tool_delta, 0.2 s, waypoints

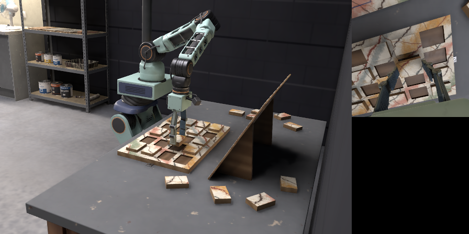R 30 533 1286, -1 100 0, -43 0 -90, 74. Base. Camera 599, 1 33 94, 100 -4 0

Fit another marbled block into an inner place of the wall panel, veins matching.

R500500503500500500494 B500500500
